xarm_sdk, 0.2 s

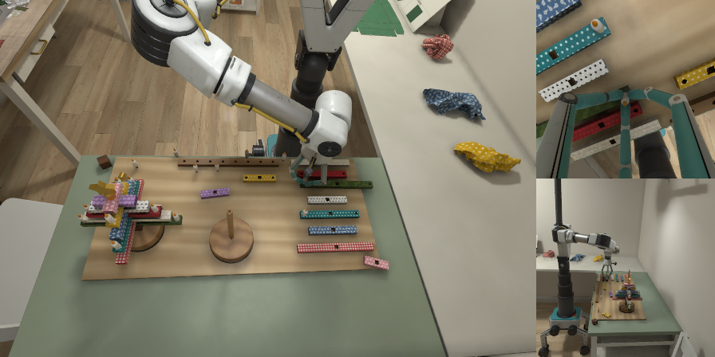R 416 -67 40, 0 0 -100, -83 -56 0, 8, tips 0 -10 198, 8 5 199, -10 5 199. Base. Camera 823 -270 740, -51 11 -85, 6 99 9
arm.set_servo_cartesian([416.3, -66.9, 39.9, 179.9, 0.0, -56.2])
arm.set_gripper_position(38)
arm.move_thumb(0.0, -10.3, 198.5)
arm.move_index(8.0, 5.0, 198.7)
arm.move_middle(-9.8, 5.3, 198.7)
base.move(0.0, 0.0, 0.0)

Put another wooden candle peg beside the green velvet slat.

arm.set_servo_cartesian([416.2, -66.7, 39.8, 180.0, 0.0, -56.2])
arm.set_gripper_position(42)
arm.move_thumb(0.0, -11.1, 198.3)
arm.move_index(9.0, 5.0, 198.7)
arm.move_middle(-10.8, 5.3, 198.7)
